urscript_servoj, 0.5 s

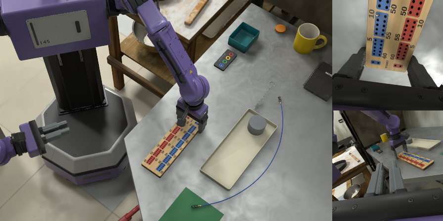R joints 126 31 32 92 67 -82 89, 506 -36 195, -20 98 -7, 97 19 -15, 13. L joints 142 -2 -23 106 36 -48 107, 474 377 15, 0 0 -100, -77 -63 0, 80. Torso joints 679. Camera 1282 78 1485, -51 13 -85, 24 97 1
servoj([2.1983, 0.5464, 0.5669, 1.6000, 1.1760, -1.4229, 1.5516]) # right
rq_move(219) # right
servoj([2.4792, -0.0398, -0.3965, 1.8493, 0.6306, -0.8404, 1.8623]) # left
rq_move(39) # left
set_torso([0.679])

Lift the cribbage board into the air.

servoj([2.2003, 0.5474, 0.5666, 1.6028, 1.1758, -1.4216, 1.5509]) # right
servoj([2.6061, -0.0740, -0.4082, 1.8024, 0.6167, -1.0400, 1.9036]) # left
rq_move(66) # left
